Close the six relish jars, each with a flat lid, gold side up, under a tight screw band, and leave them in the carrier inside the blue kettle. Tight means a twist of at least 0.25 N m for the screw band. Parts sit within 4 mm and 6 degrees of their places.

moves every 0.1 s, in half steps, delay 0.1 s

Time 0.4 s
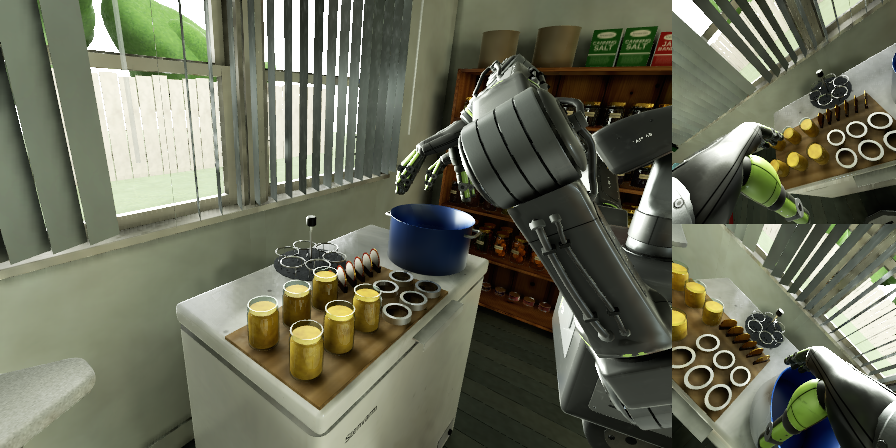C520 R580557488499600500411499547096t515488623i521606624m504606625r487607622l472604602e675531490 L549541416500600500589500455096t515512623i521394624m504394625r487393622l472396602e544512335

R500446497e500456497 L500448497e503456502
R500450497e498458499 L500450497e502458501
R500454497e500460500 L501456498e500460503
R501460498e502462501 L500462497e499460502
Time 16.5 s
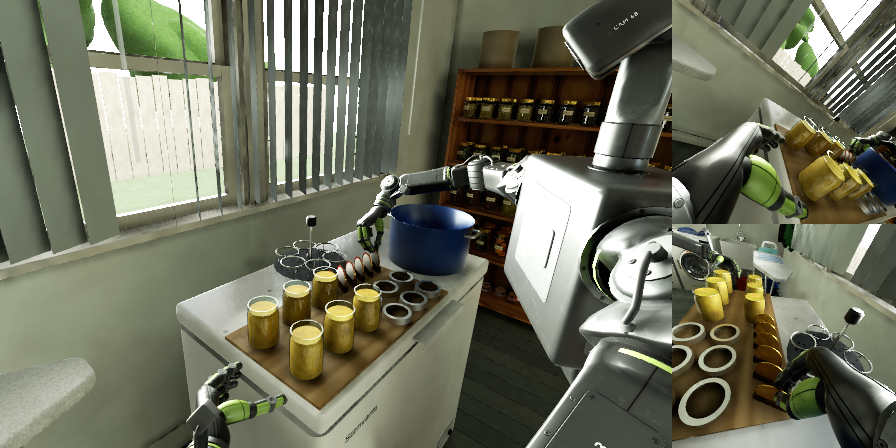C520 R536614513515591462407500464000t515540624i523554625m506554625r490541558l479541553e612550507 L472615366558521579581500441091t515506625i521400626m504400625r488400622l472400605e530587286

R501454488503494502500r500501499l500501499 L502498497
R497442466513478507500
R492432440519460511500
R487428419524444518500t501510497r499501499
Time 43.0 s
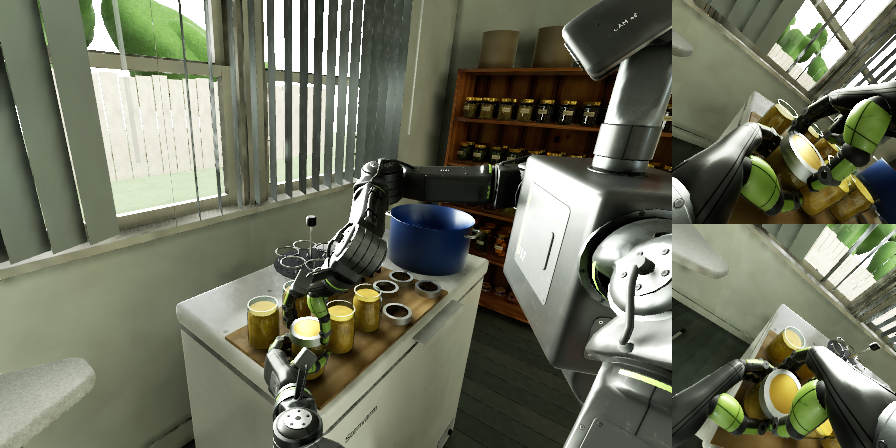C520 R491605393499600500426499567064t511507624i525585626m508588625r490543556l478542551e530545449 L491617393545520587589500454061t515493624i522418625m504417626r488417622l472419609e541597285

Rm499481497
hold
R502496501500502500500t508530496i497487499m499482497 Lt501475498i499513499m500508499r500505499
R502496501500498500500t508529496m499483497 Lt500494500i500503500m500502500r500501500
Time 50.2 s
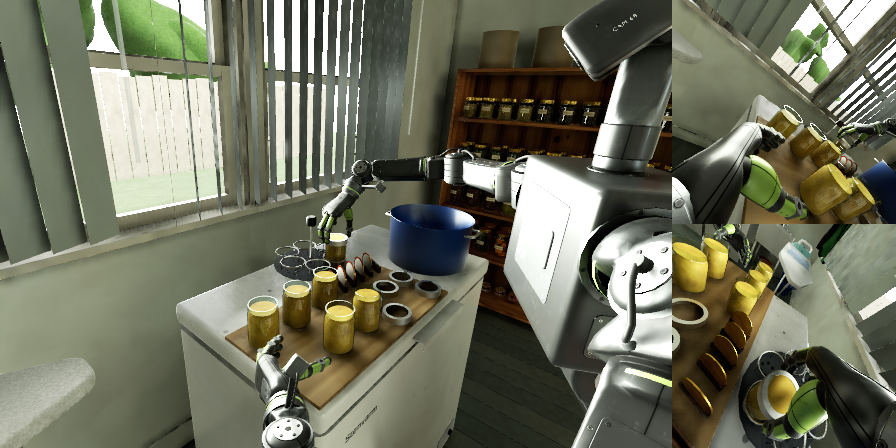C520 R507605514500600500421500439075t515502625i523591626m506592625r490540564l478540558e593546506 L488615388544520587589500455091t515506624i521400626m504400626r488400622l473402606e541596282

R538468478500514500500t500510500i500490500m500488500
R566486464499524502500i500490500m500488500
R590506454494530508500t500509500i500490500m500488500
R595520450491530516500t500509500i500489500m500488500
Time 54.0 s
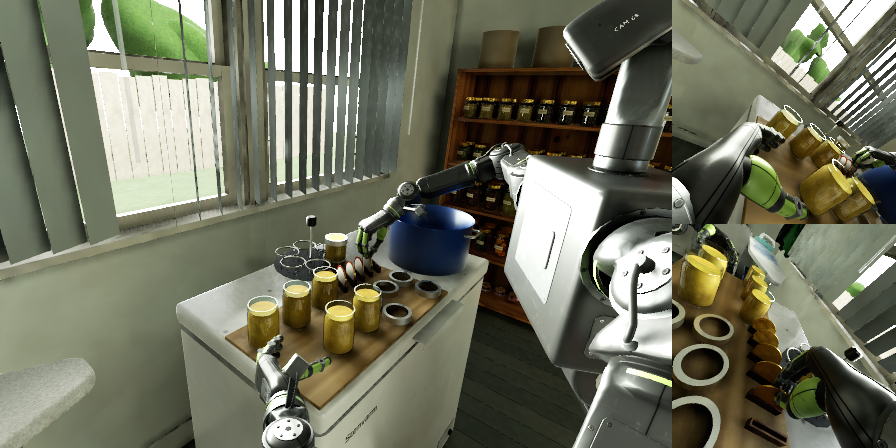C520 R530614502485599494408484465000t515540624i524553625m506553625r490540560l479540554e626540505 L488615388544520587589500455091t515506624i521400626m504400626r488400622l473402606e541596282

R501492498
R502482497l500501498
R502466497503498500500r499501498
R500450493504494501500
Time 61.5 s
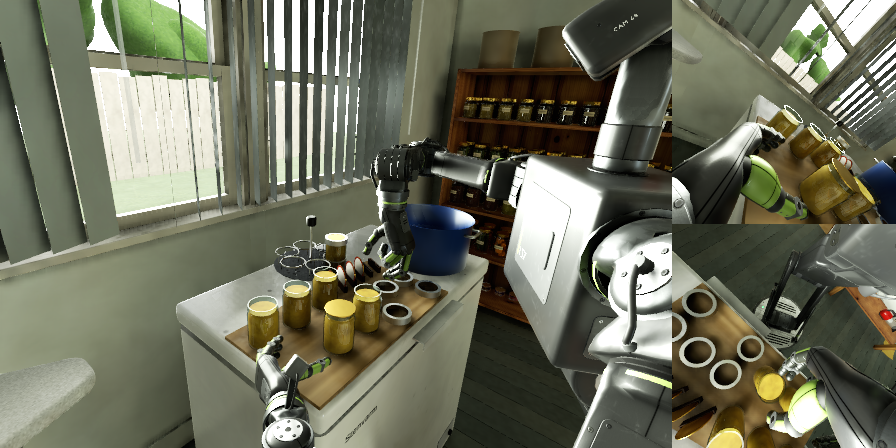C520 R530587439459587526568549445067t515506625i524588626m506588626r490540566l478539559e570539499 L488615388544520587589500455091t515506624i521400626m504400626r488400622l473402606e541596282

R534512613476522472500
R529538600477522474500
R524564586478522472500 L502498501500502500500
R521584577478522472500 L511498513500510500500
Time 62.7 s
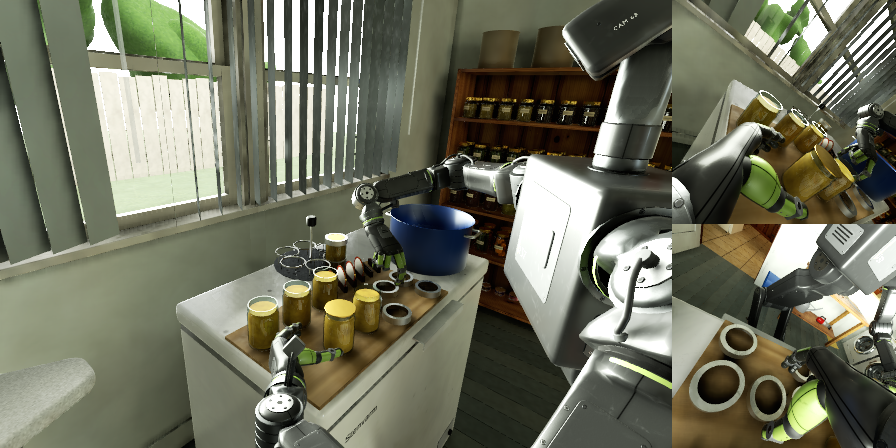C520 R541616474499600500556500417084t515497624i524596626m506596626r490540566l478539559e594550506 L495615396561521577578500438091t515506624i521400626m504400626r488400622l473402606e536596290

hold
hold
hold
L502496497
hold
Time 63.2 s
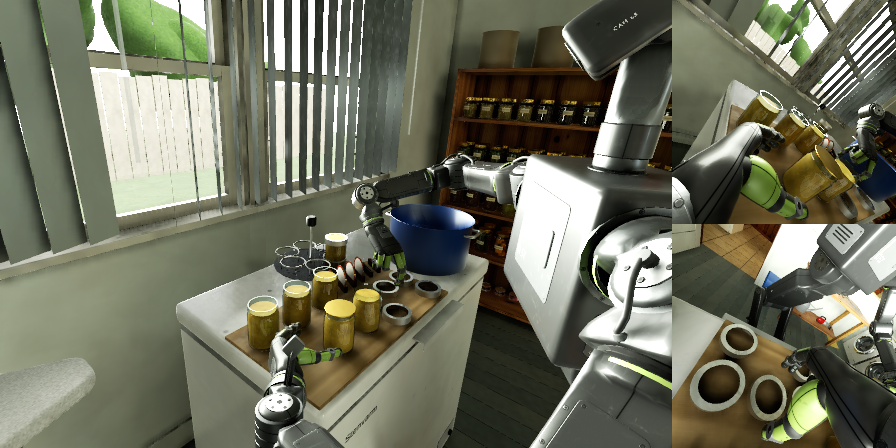C520 R541616474499600500556501417084t515497624i524596626m506596626r490540566l478539559e594550506 L495615397561521577578500438091t515506624i521400626m504400626r488400622l473402606e536596290

hold
hold
R501498496
R500498493
hold
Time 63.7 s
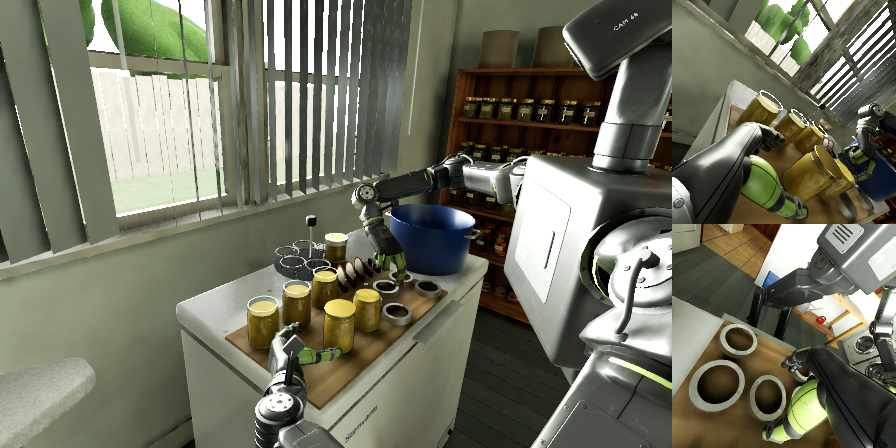C520 R541616474499600500556501417084t515497624i524596626m506596626r490540566l478539559e594550506 L495615397561521577578500438091t515506624i521400626m504400626r488400622l473402606e536596290

hold
hold
R503506500e493496500 L512498511t500497501r500501500
R504518498500500497500t500501500 L524498525t500492502i499503501m500501500r500502500l500499500
R502528497t501506501i500498500m500498500r500500499 L536498539t500496501i500501500m500500499
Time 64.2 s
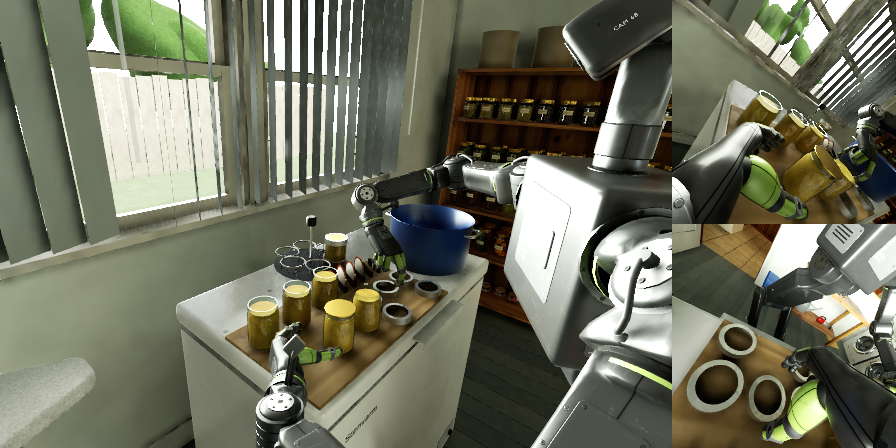C520 R541617473499600500556501417084t515497624i524596626m506596626r490540566l478539559e594549506 L495615398560521577579500438091t515506625i521400626m504400626r488400622l473402606e536596290

R502534497t500503500i500497500m500497500r500500501 L542500545501500498500t500490501i500505501m500502500r500504500l500502501e498504516
R503530500t500507501m500496500r500500499 L540502544t500501499i500502499m500504500
R504524498500498500500t500500499i500498500r500500501 L531502535m500505500r500504500
R502518497t500505500i500497500m500497500r500500499 L525504523t500503498i500501499m500504500l500502501
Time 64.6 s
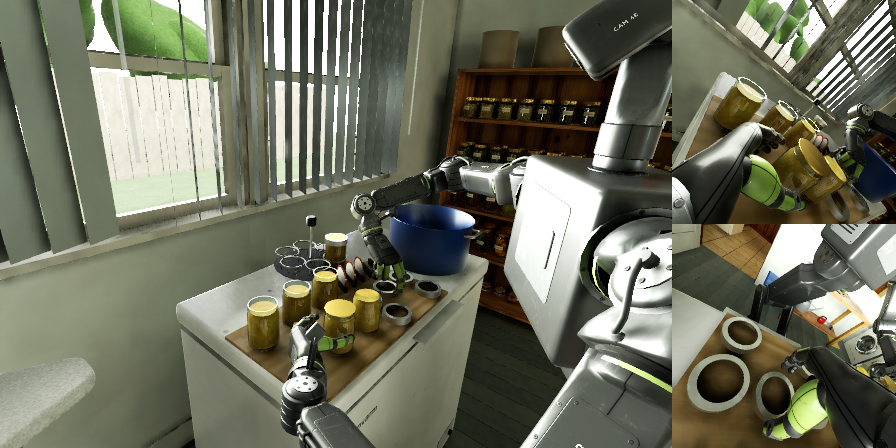C520 R541624473501600500556499417076t515503625i524593626m506593626r490540566l478539559e592552505 L504616408561520577578500438079t515498626i521405626m504403625r488404622l473404606e536598295

R500510497t501511500i500494500m500494499r500500498l501500498 L517504515t500494499i500508500m500508500r500507500l500506502
R501504498t501524499i499487500m500488499r500500497 L510500507t500491499i500512500m500512500r500511500l500511502
R501502498t502535494i499481499m500482497r500500497l501500497 Lt500489500i500511500m500512500r500511500l500510502
Rt502535494r500500497 L503498500t500488500i500511500m500512500r500511500l500513501
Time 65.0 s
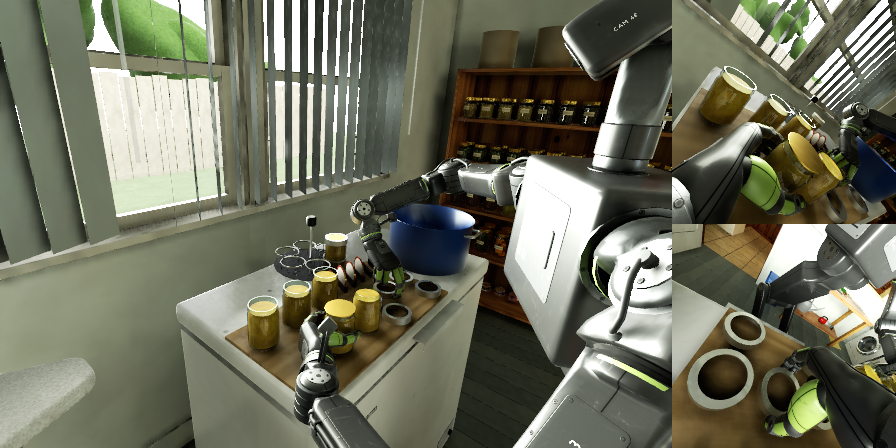C520 R541627473501600500557499418067t515508625i524589625m506589625r490540564l479539558e591552505 L507617411561520577578500438069t515495624i521412626m504411625r488411622l473410609e536599296

Rt502536493i499479499m500481497r500500497l500500498 Lt500497500i500501500m500501500r500500499l500503500
Rr500500497l500500498 Lt501482499i500506500m500503499r500501499
Rm500480497r500500497l500501498 Lt502468495i500512498m500505498r500503499
Rm500481497l501501498 Lt502462492i499517498m500509498r500505500
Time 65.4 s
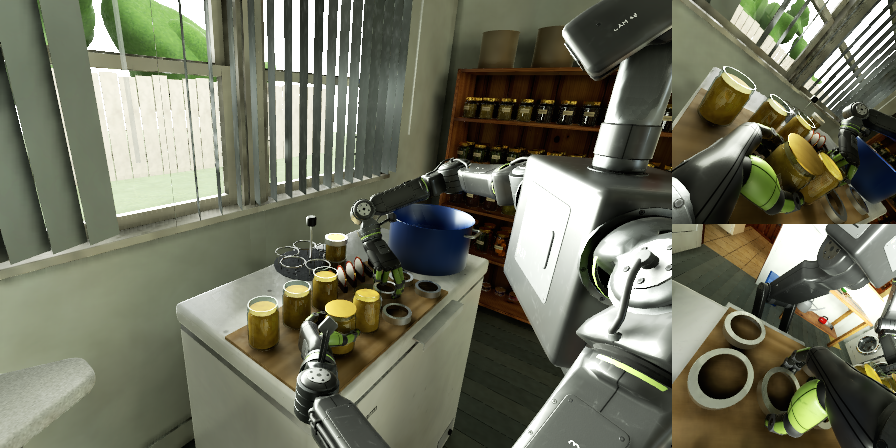C520 R541627473501600500557500418064t515509625i524588626m506588625r490540560l479539555e591552505 L507617412561520577578500438062t515492624i521416626m504415625r488414621l473418609e536599296

Rt502534493i498481498m500482497r500501497l500501498 Lt502464493
R502492497t502532495i498483499m500484498l500501498 L500498497t502463492i499520497m500513498r500506500l500503500
R502476497500498500500t502531495 Li500521497
R494450488500488500500t502530495i499485499m500485498r499501499l500501499
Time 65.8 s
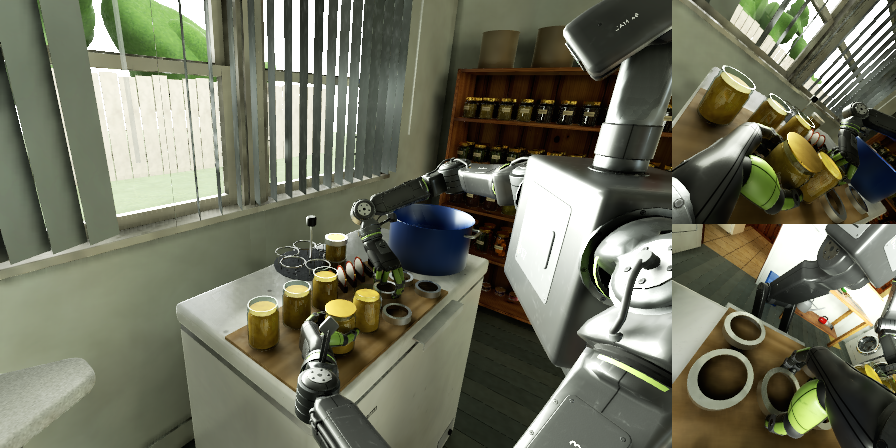C520 R541626473501600500557499418065t515508625i524588625m506588625r490541558l479541552e591552505 L507617412561520577578500438060t516490624i521416625m504415625r487414621l473418609e536599296

R486426472500470500500t502528496m500486498l500501499 Ll500502500
R477410454500452500500t501527496i499486499r500501499
R469406440500436500500m500487498r500502499
R462410433500428500500t501526497i499487500e400476467
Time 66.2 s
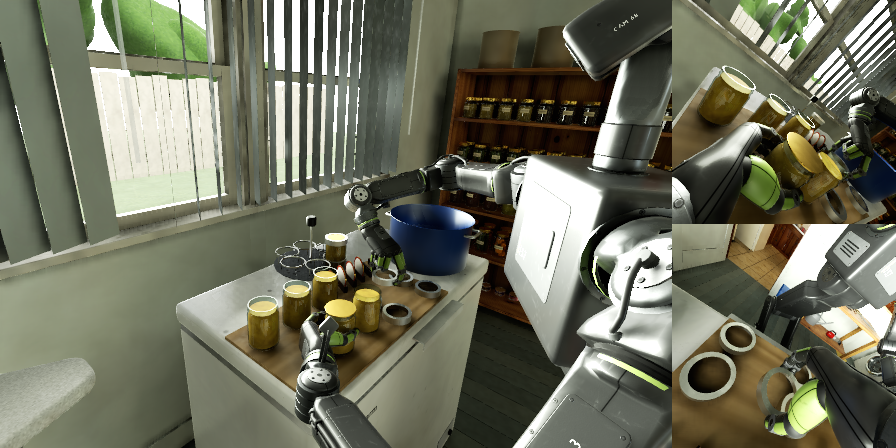C520 R538612468500600500573499431065t515508625i524588625m506588625r490541556l478542551e586550504 L507617412561520577578500438060t516490624i521416625m504415625r487415621l473419609e536599296

R460418426500428500500e393462457
R455436418500428500500e388450443 Lt500462491
R451464408500426500500e385440424
R445486398500426500500t502529496i499485499m500486498e384428401
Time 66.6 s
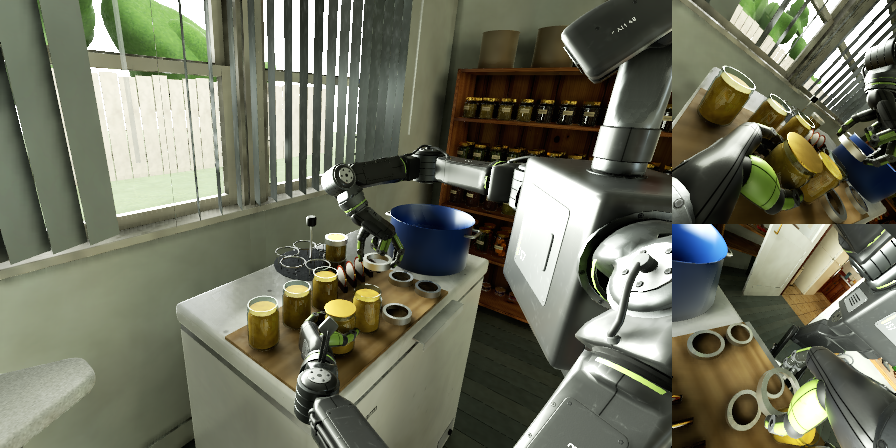C520 R528594450500600499599500487065t515508625i524588626m506588625r490543556l478542551e557538490 L507617412561520577578500438060t516490624i521416625m504415625r487415621l473419609e536599296

R443496395500428500500t503533495i498483499m500484498e392426383
R443496395502428501500t503534494e408446374
R443496395499428502500e423476375
R451504408500434500500e441502388
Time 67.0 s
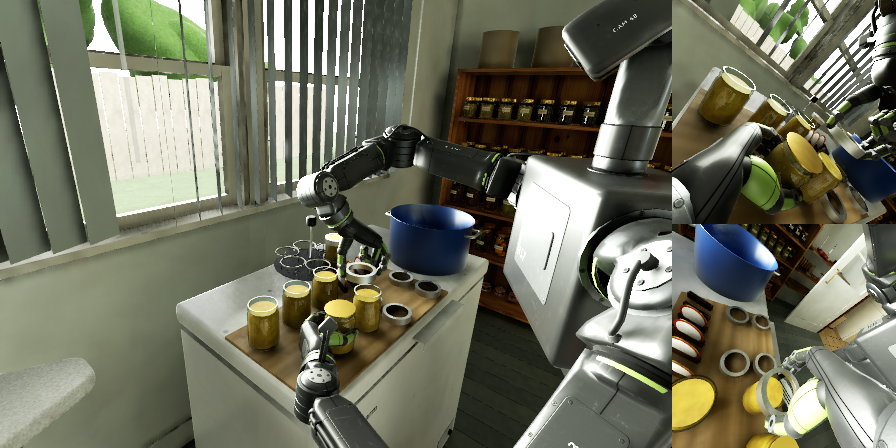C520 R515593427501600500591499541065t515508625i524588625m506587625r490543556l478542551e537527464 L507617411561520577578500438060t516490624i521416625m504415625r487415621l473419609e536599296

R461506425499448502500e460504409
R476508451499466502500t502531495i499484499m500485497
R491506479499484502500t502530495
R500504497t502528496i499485499m500486498
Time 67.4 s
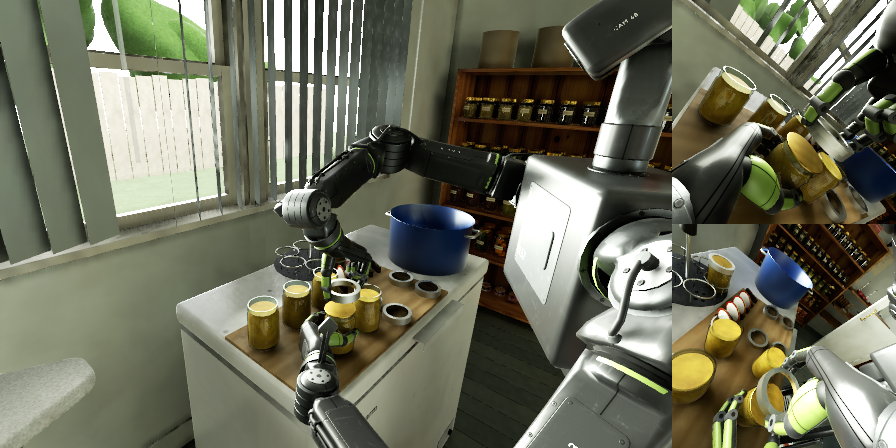C520 R507595413501600501573499568065t515508625i524588625m506588625r490543556l478542551e531528451 L507617411561520577578500438060t516490624i521416625m504415625r487415621l473419609e536599296

Ri499486499m500487498
R502500501t502527496
Rt502526497i499487500m500488499
hold
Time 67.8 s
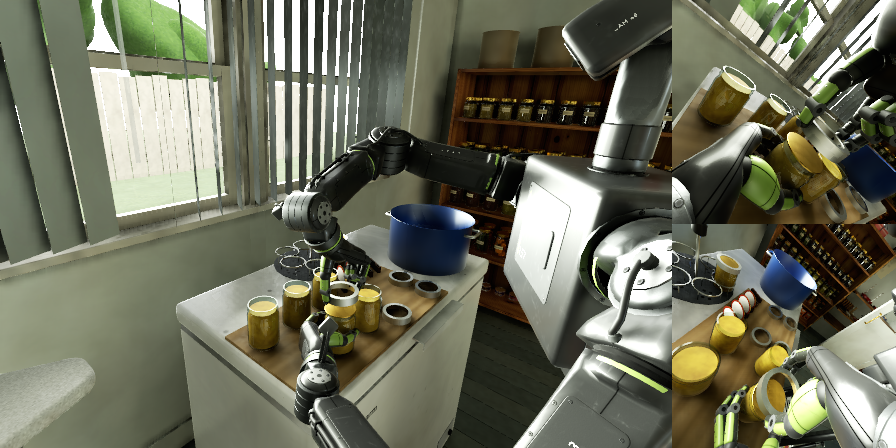C520 R507596413501600500572499570065t515507624i524588625m506587625r490543556l478542551e531528450 L507617411561520577578500438060t516490624i521416625m504415625r487415621l473419609e536599296

hold
hold
Rt501527496i498486499m500487498
Rt501528496i498485499
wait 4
R503498502 Lt499463491r501506500l500501500
hold
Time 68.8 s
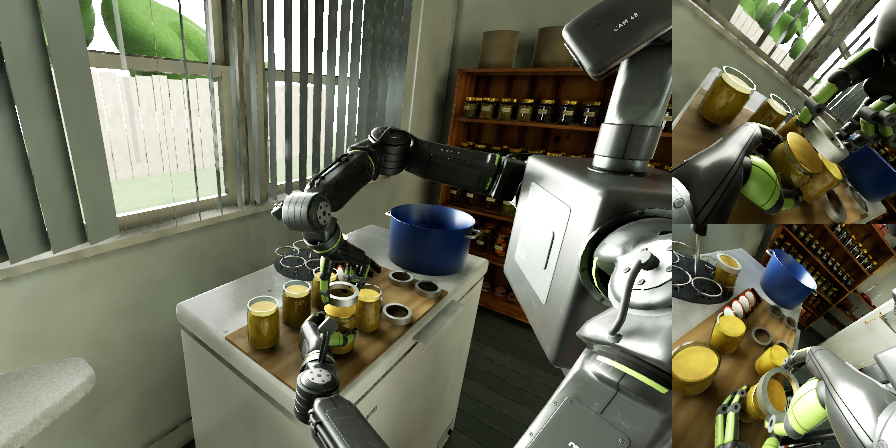C520 R507596413501600500572500570065t515508624i523588625m506588625r490543556l478542551e531528450 L507617411561520577578500438060t516490624i521416625m504415625r487415622l473419609e536599296

hold
hold
Re499510502
Re498524506
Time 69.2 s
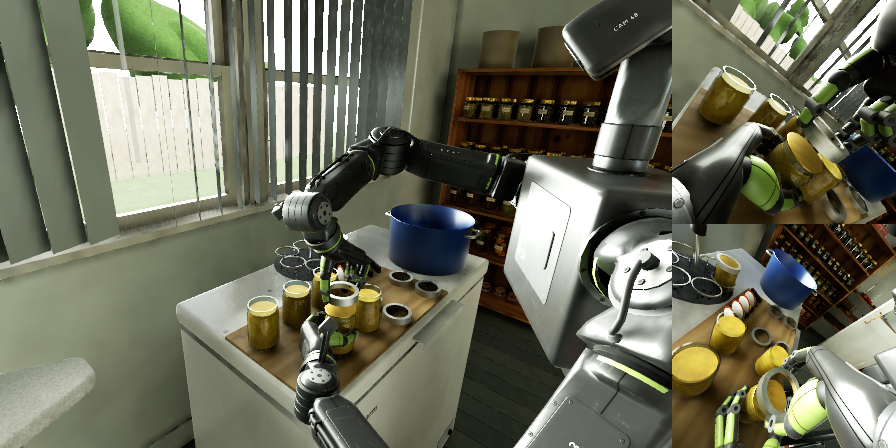C520 R507596413501600500572500570065t515508624i523588625m506588625r490543556l478542551e531528450 L507617411561520577578500438060t515490624i521416625m504415625r488415622l473419609e536599296

Re499534509
hold
hold
hold
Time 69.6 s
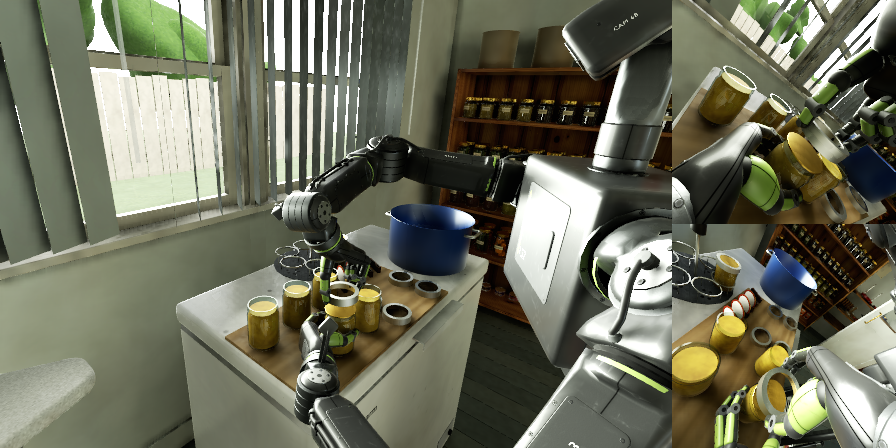C520 R507596413501600500572500569065t515508624i523588625m506588625r490543556l478542551e531533452 L507617411561520577578500438060t515490624i521416625m504415625r488415622l473419609e536599296

R501504498
R499516494
R500528493500500503500
R501532496
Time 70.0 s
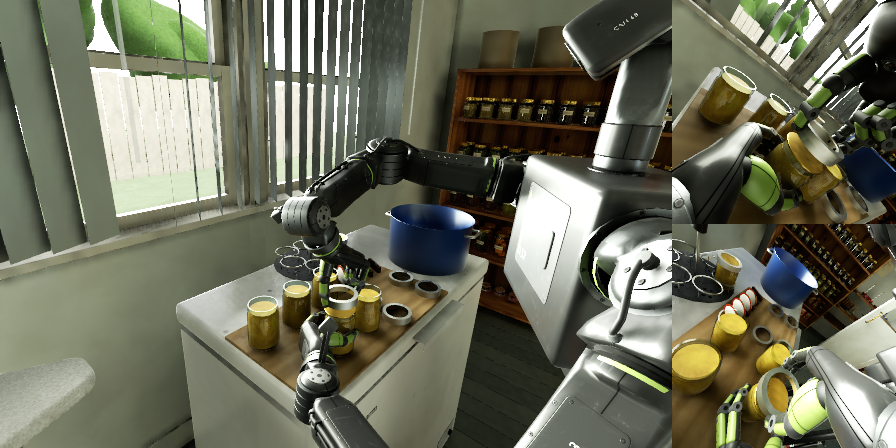C520 R506598412500600500572500570065t515508624i523588625m506588625r490543556l478542551e531534451 L507617411561520577578500438060t515490624i521416625m504415625r488415622l473419609e536599296

R501528498
R502522501
R502516501500514500500
R502508501499550502500
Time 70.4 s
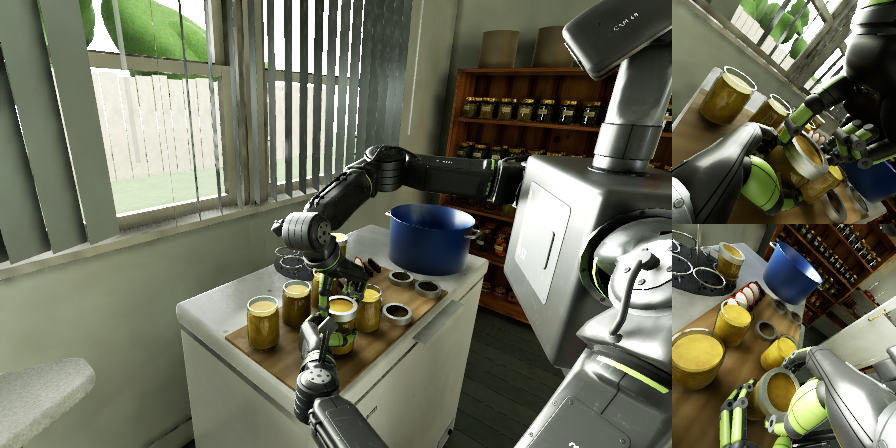C520 R506604412500600501575500567065t514508624i523588625m506588625r490543556l478542551e530539450 L507617411561520577579500438060t515490624i521416625m504415625r488414622l473419609e536599296

R500504500497582500500t503526497i499486500
R500502500497594500500
R500502500499594502500
R500502500499594502500
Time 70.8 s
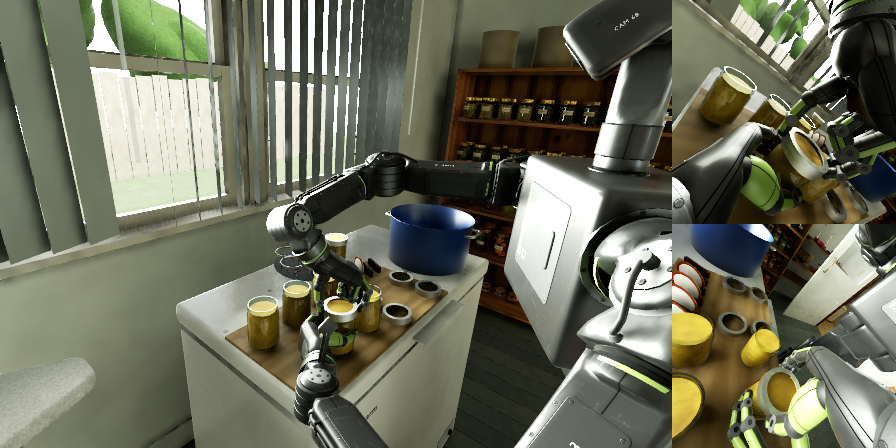C520 R506604412500600500599500517065t515508624i524588625m506588625r490543556l478542551e532543455 L507617411561520577578500438060t515490624i521416625m504415625r488414622l473419609e536599296

R500502500499596502500t502527496i498484499m500486498
R500500500499584502500
R499500502499558502500
R500502500499540502500
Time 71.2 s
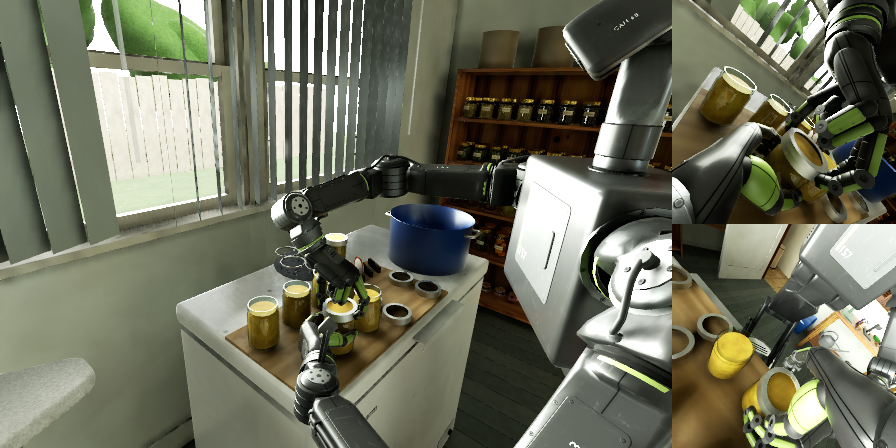C520 R506604412500600500589500455065t515508624i524588625m506588625r490543556l478542551e537546466 L507617411561520577578500438060t515490624i521416625m504415625r488414622l473419609e536599296

R500502500499534502500
R500500500499532502500
R500500500500532500500t501526497i499485500
R500500500500532500500
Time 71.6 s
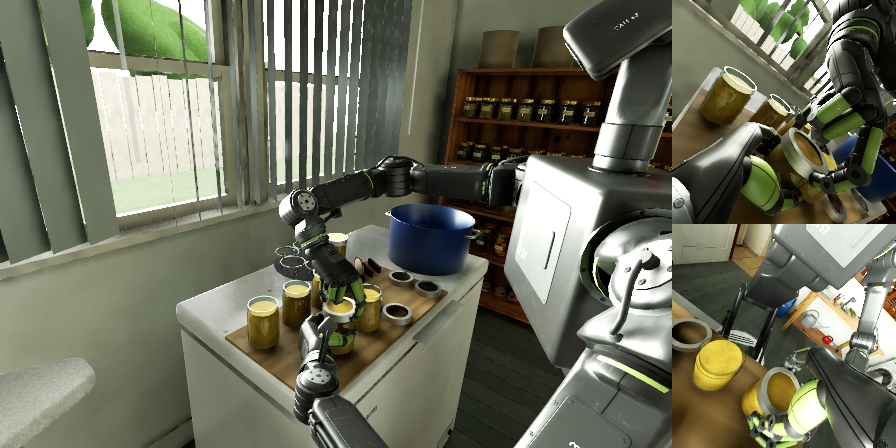C520 R506604412500600500576500435065t516508624i524588625m506588625r490543556l478542551e541548472 L507617411561520577578500438060t515490624i521416625m504415625r488414622l473419609e536599296

R500502500500546503500
R500502500500572503500
R502502501500590500500
R500500503500594500500
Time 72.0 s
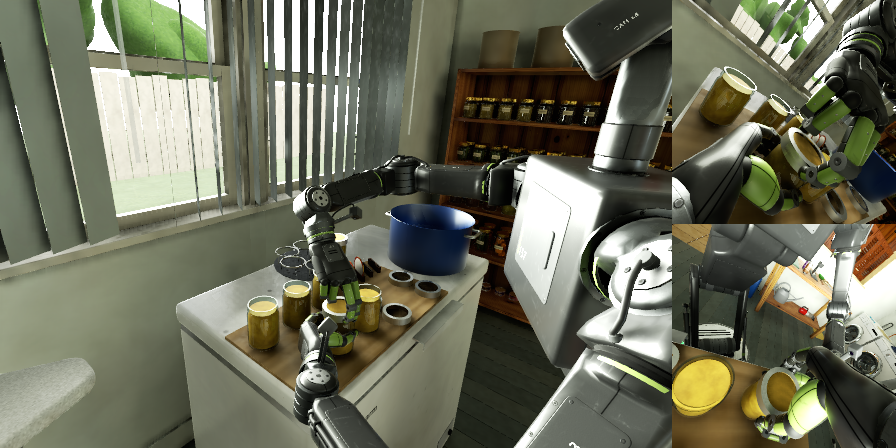C520 R506605412500600500542500409065t516508624i524588625m506588625r490543556l478542551e547549480 L507617411561520577578500438060t515490624i521416625m504415625r488414622l473419609e536599296

R500500503499594502500t501528496
R502502501500596503500
R502502501502594501500
R502500501500584500500
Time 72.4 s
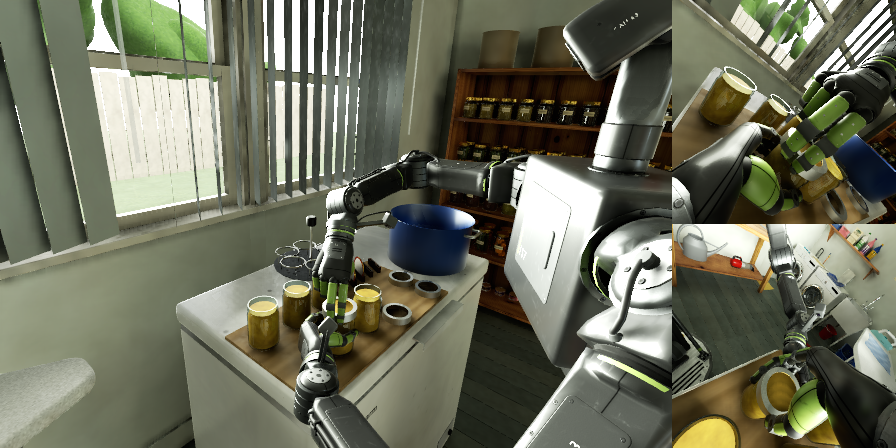C520 R507605412500600501465501406065t516508624i524588625m506588625r490543556l478542551e560545492 L507617411561520577578500438060t515490624i521416625m504415625r488414622l473419609e536599296

R503500500500574500500 Lt501463491i499520497m501512498l501502501
R503502500500574500500
R503502500500578500500
R503502500500584500500
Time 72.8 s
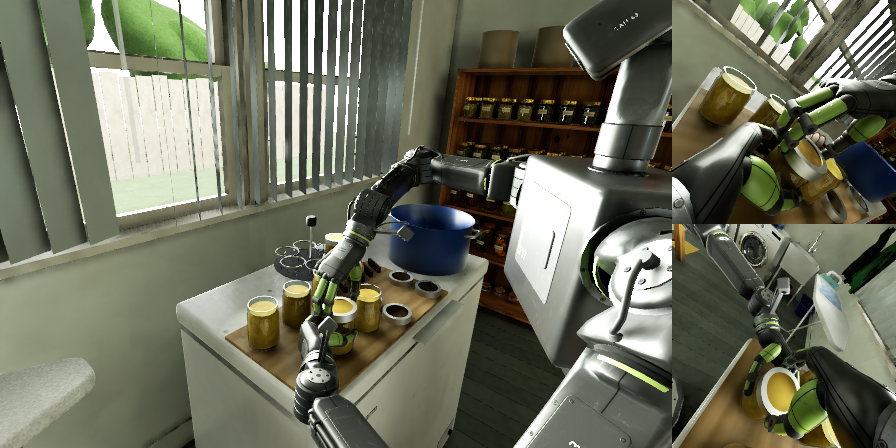C520 R507605412500600500420500440065t515508624i524588626m506588625r490543556l478542551e562545494 L507617411561520577578500438060t515490624i521416625m504415625r488414622l473418609e536599296

R503502500503592500500
R501502498503594500500 Ll500501500
R501502498501596498500
R500502500501596498500t501523498i498488500m500489499
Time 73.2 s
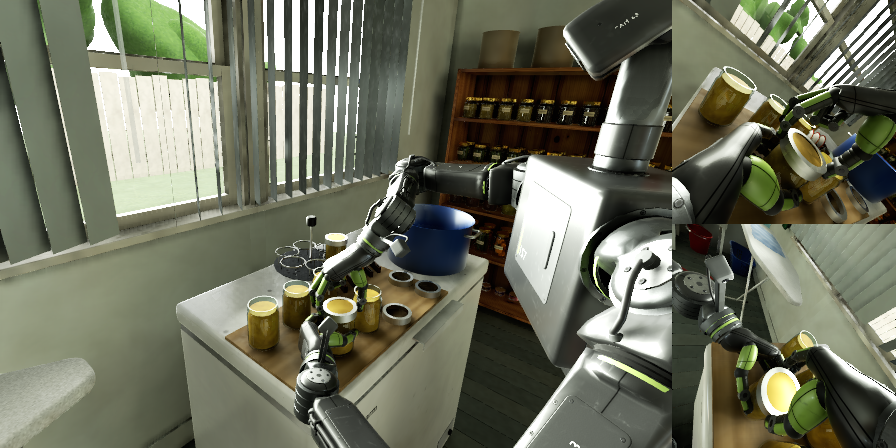C520 R507605412500600499400500496065t515508624i524588626m506588625r490543556l478542551e556549489 L507617411561521577578500438060t515490624i521416625m504415625r488414622l473418609e536599296

R500502500503594500500t501517499i498491500m500492500
R503502500503594500500t501513500i499494500m500495500
R503502500501596498500t501512500i499495500m501496500
R503504500501594498500
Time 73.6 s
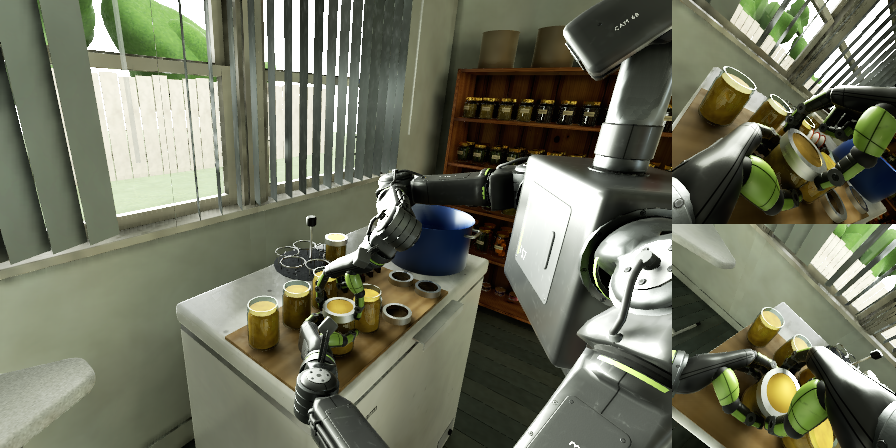C520 R507605412499600499428500569066t514506624i523587626m506587625r490543556l478542551e541559469 L507617411561520577578500438060t515490624i521416625m504415625r488414622l473418609e536599296

R503504500502594497500t502517499i499493500m500494500
R502500501501596498500t503520499i499491500m500492500
R502500501501578498500
R502500501501540498500t504520499m500491499 L502498501500500500500
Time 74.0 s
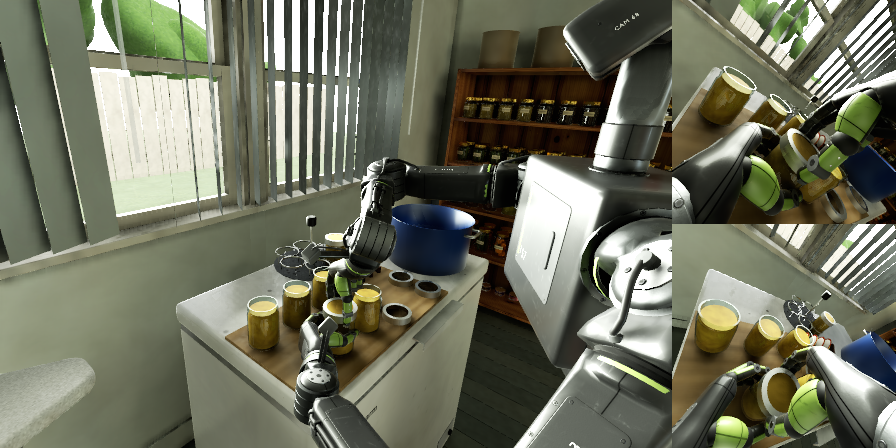C520 R507605412499600500484500599066t514507624i523588625m506588625r490543556l478542551e533546457 L507617411561520577578500438060t515490624i521416625m504415625r488414622l473418609e536599296

Rt504519499
hold
hold
R502496501t501510500i499495500m500496500e498478499
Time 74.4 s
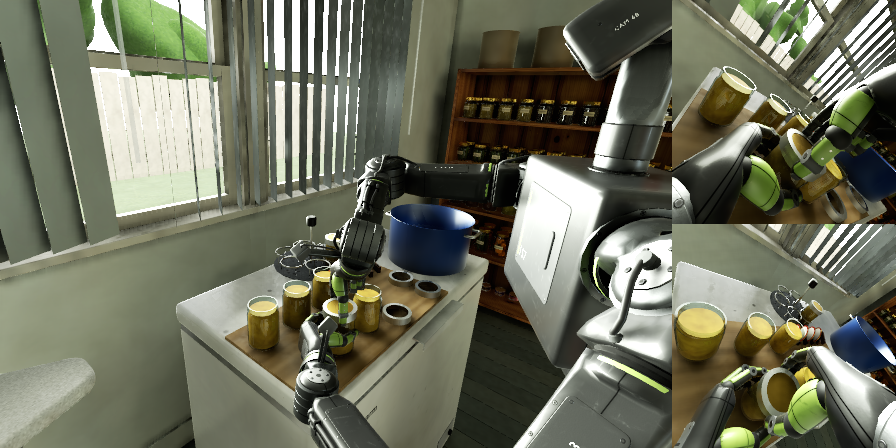C520 R507605412500600500489500599066t515507625i523588625m506588625r490543556l478542551e532545456 L507617411561521577578500438060t515490624i521416625m504415625r488414622l473418609e536599296

R502494501t500501500i500499500m500499500e496470495
R502494501t499498500i500502500m500502500
Rt500496500i500504500m500504500
R502496501500496500500t500492500i500509500m500509500r500499502l500499501
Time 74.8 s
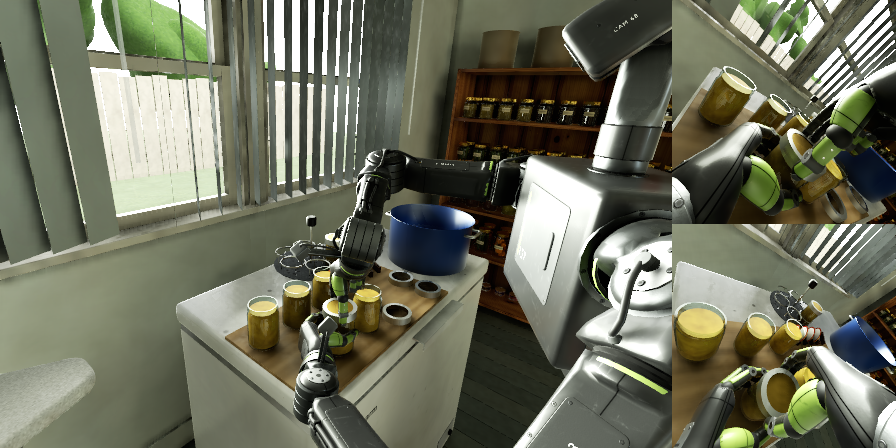C520 R507605412500600500489500599071t514504624i523590625m506590625r490543556l478542551e532541456 L507617411561521577578500438060t515490624i521416625m504415625r488414622l473418609e536599296

R502498501500484500500t500492500i500507500r500498504l500498503
R502498501500452500500t500495500m500505500r500499503l501498506
R504496501500422500500m500501500r500499506l500499504
R504496501500404500500r500499505e525464550
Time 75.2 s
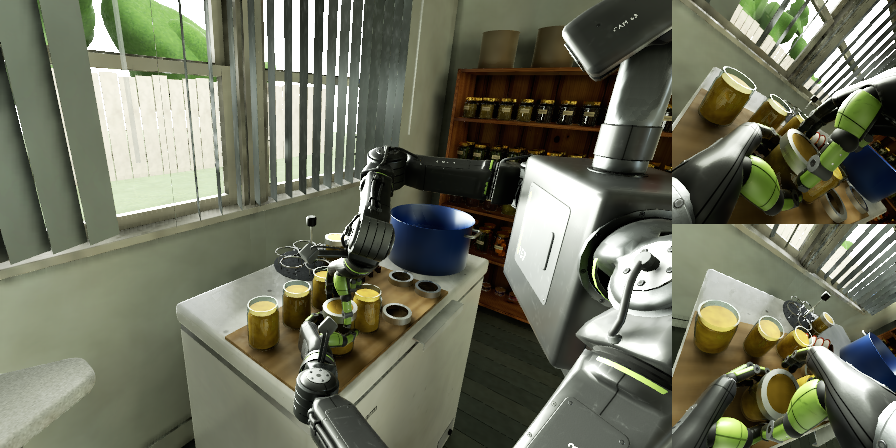C520 R506605412500600500457500590085t514497624i523597626m506597625r490541560l478540556e534538460 L507617411561521577578500438060t515490624i521416625m504415625r488414622l473418609e536599296

R503498502500398500500r500500504l500500502 Lt502463492i499520498r500506500
R503498502500396500500r500500502
R504498501497394500500r500500502e560478581
R503498500497394500500l500500501
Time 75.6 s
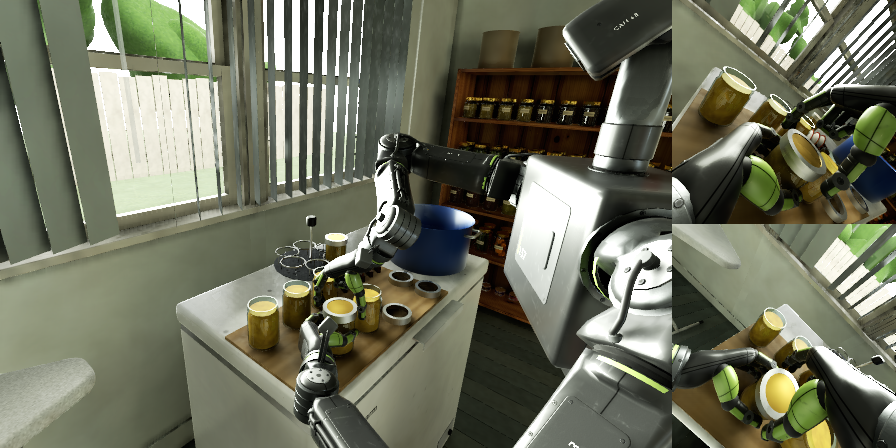C520 R507605412500600500405500533085t514497625i523597625m506597625r490541564l478540558e544532476 L507617411561520577578500438060t515490624i521416625m504415625r488415622l473418609e536599296

R503498500499394502500l500500501e571484576
R503496500499400502500r500500501
R502496501498406499500
R500498500498418499500e530468517
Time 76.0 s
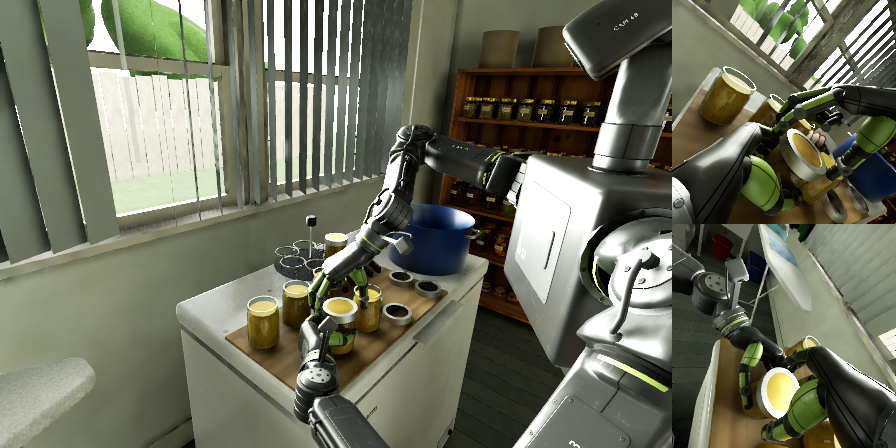C520 R507605412500600501406500466085t514497625i523597625m506597625r490540566l478540559e554529486 L507617411561521577578500438060t515490624i520416625m504415625r487415622l473418609e536599296

R498496499497434500500l501499501
R500498500497444500500
R499498502499450502500
R497496500499456502500e497500498
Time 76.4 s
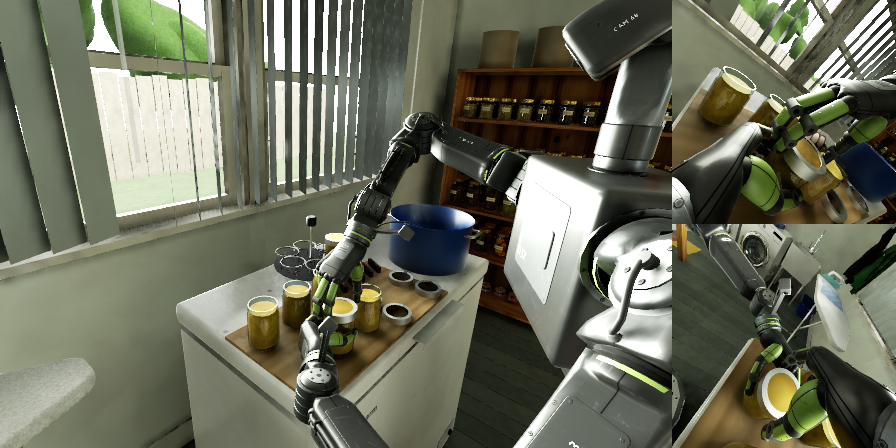C520 R507605412500600500437500422085t514497625i523597625m506597625r490540566l479539560e558520487 L507617411561521577578500438060t515490624i520416625m504415625r487415622l473418609e536599296

R498496499500454500500e501550516
R501500498500444500500e499582519
R503500500500436500500
R503498500500422500500e479576492
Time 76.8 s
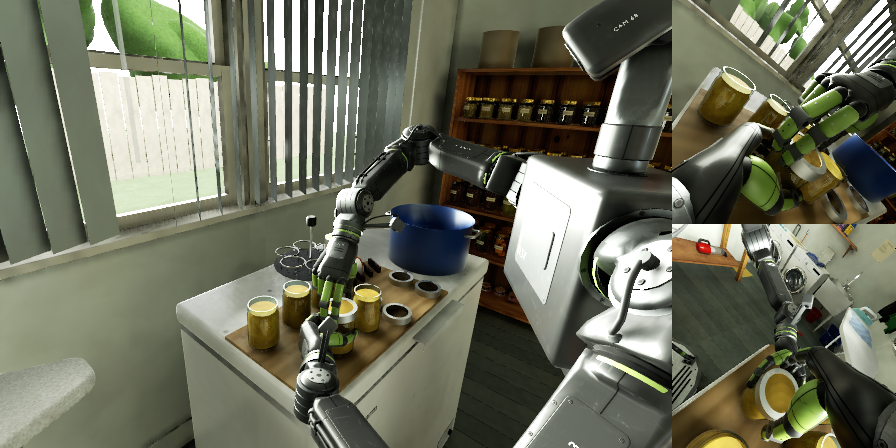C520 R506605412500600500467500406085t514497625i523597625m506597625r490540566l479539560e558529490 L507617412561521577578500438060t515490624i520416625m504415625r488415622l473418609e536599296

R502498497500406500500t501502500i500498500m500498500
R501498498499396502500t501505501
R501496498499392502500t501500500i500499500m500499500
R501500498502396501500t500506501i500497501m500497500e435514426
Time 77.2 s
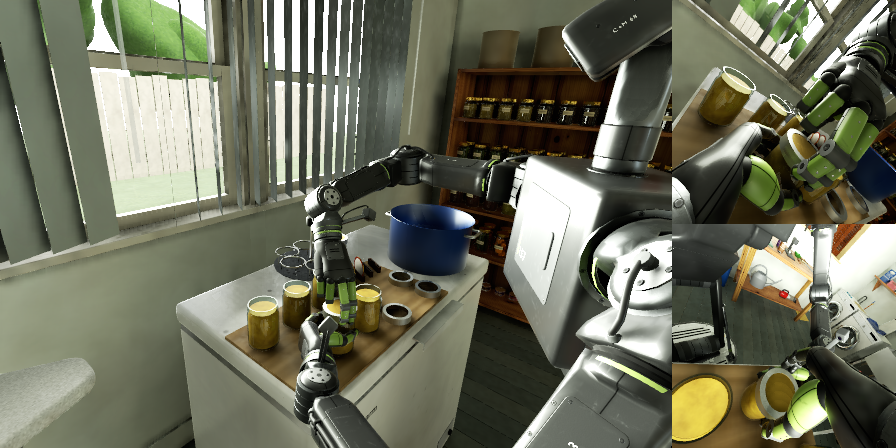C520 R507604413500600499546500411080t515500625i523595626m506595625r490540566l479539560e547544481 L507617412561521577578500438060t515490624i520416625m504415625r488415622l473418609e536599296

R502500497502400501500t500498499i500499500m500499500
R501500498502428501500t500509500i500489500m500488500e459496443
R503502500503464500500t500508499i500491499m500488500
Rt500510500i500490500
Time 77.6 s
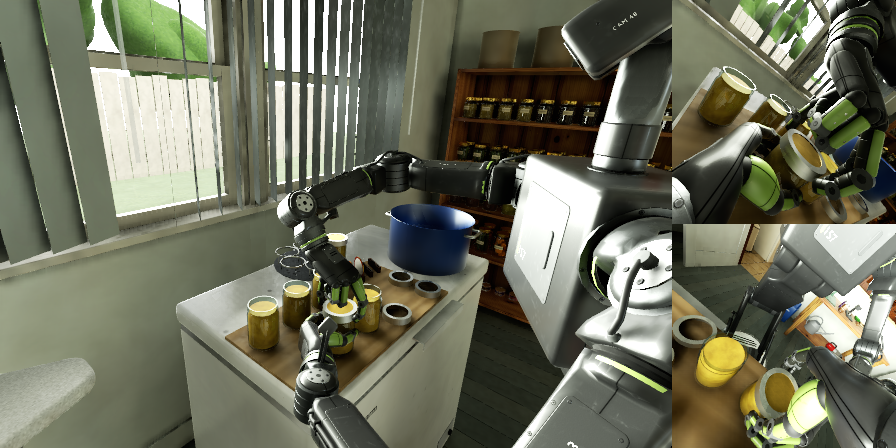C520 R507605412500600499584499446068t515504625i523588626m506587626r490540566l479539560e539544470 L507617411561520577578500438060t515490624i520416626m504415625r488415622l473418609e536599296

R500498503502498501500t500502500i500501500m500499500 L503498500
Rt501517500i500494500m500493499r500500498l500500498
Rt502530497i499487499m500486497r500500497
Rt502536495i499482499m500482496l501500497
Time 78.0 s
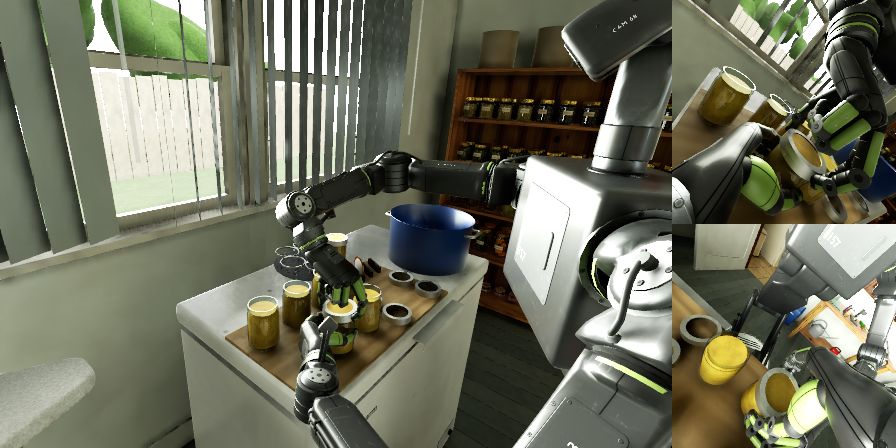C520 R507605412500600499585500447066t515506625i523588625m506587626r490540565l479539558e539544469 L507617412561521577578500438060t515490624i520416626m504415625r487415622l473418609e536599296

Ri499482499m500482496r500500497l501501497
R503500500502504501500t502536493i499479498m500480495r500500497
R503500500502534501500m500480496l500500498
R502500501500576500500r500500497l500500498e541500557 Li500520497r501506500l499501500
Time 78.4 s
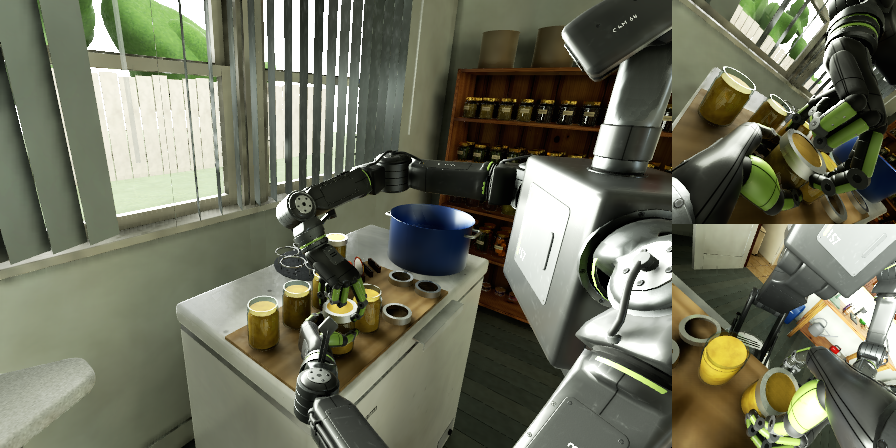C520 R507605412500600500582501443065t515507625i524587625m506586625r490540562l479540555e539544469 L507617411561521577578500438060t515490624i520416626m504415625r487414622l473418609e536599296

R503500502500600500500
R503500502500606500500t503535494i498481498m500481496r500500497l500501498e563488573
R502500501499606502500t504533495i498482499m500482497r500501497l500501498
R502500501499606502500t504530496i498484499m500483497e555468550
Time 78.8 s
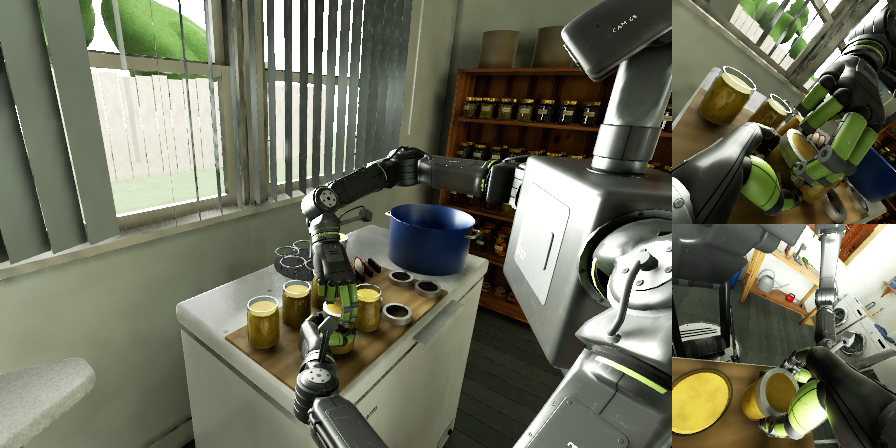C520 R506605412500600501514501401065t514507624i524587625m506586625r490540558l479540553e552542486 L507617411561521577578500438060t515490624i521416625m504415625r488414622l472418609e536599295

R502500501498594499500t504528497i498485500m500485498e541448532
R503500500498576499500t503527497r499501499l500501499
R504500501500564500500t502526497i498486499
R506500499500558500500t502530496i498484499m500484497r499501499e507468500
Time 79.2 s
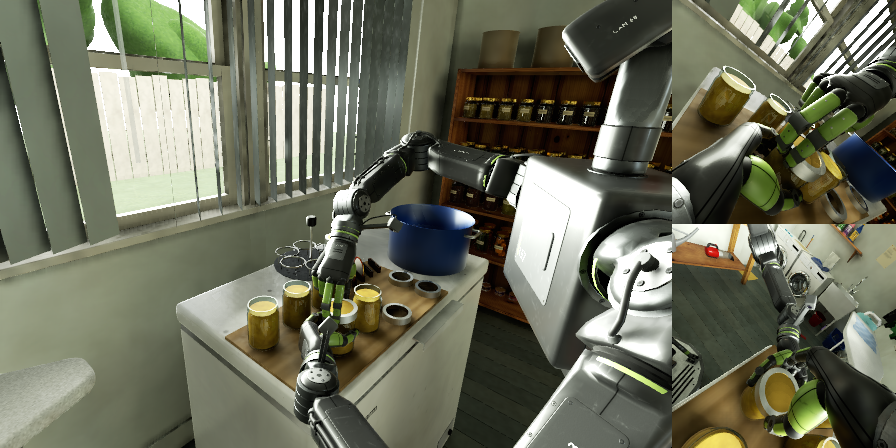C520 R506605412500600500460500408065t516506625i524587626m506586625r490541557l478541551e558533490 L507617411561521577578500438060t515490624i521416625m504415625r488414622l472418609e536599296

R507500497500556500500t502534495i498482499m500482497r500502499e506502505
R507500497500560500500e507536510
R504500498500568500500t504534495 Lt501463491l500502500
R504502498503576500500
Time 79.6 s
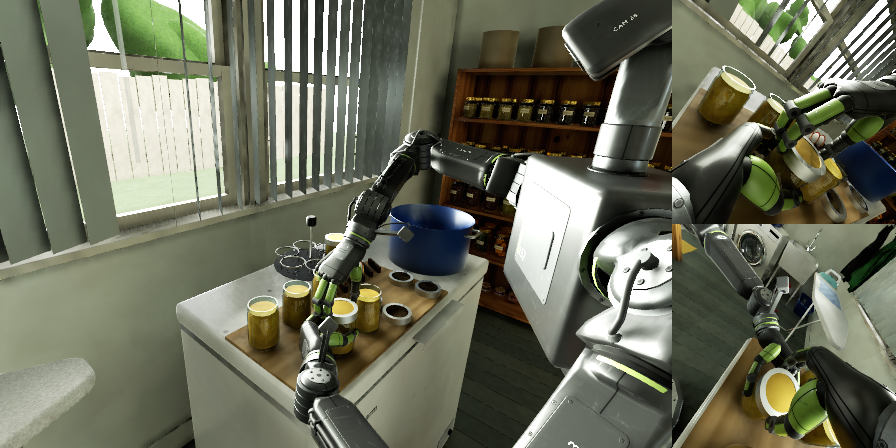C520 R507605412500600500424500435065t514507624i523587626m506586625r490543556l478542551e560533492 L507617412561521577578500438060t515490624i521417625m504415625r488415622l472418609e536599296

R502500497503588500500
R502500497500592500500
R501500498500576500500
R502500497503558500500
